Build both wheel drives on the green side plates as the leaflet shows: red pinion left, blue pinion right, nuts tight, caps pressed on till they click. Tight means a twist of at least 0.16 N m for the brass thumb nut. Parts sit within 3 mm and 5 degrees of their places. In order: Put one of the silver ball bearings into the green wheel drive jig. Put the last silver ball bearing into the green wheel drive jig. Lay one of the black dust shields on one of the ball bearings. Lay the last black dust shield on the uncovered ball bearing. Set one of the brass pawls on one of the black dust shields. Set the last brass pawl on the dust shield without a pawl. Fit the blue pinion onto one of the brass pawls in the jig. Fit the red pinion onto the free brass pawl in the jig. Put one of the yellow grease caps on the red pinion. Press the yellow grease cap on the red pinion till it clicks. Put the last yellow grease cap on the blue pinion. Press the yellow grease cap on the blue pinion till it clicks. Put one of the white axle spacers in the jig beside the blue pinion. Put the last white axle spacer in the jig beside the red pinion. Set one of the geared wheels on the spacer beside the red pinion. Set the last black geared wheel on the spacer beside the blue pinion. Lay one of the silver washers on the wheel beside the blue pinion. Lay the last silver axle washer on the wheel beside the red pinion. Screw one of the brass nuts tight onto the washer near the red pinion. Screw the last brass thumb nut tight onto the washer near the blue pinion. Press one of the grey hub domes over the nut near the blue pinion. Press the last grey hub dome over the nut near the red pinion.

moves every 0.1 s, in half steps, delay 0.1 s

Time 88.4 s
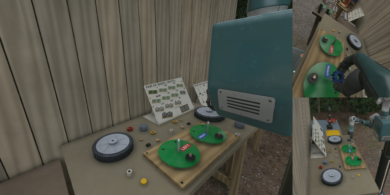C518 R589583429499600501408500461029t517523625i524566626m507567625r490543556l478541551e666558388

R513596449498468500500t501516496
R509594465498470500500
R505578480500474500500
R501554492500480500500
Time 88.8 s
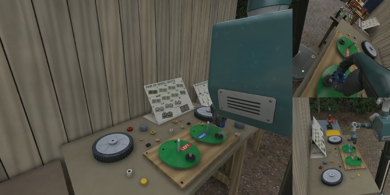C518 R591599421499600500417499444029t516523625i524566626m507567625r490543556l478541551e667559381

R498528498500488500500
hold
hold
hold
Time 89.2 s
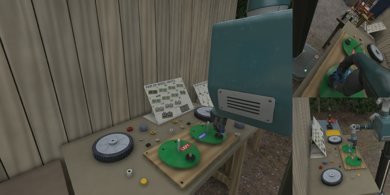C518 R591604421499600500421499438029t516523625i524566626m507567625r490543556l478541551e666560382

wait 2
R498500502
R497500504
hold
R498498500
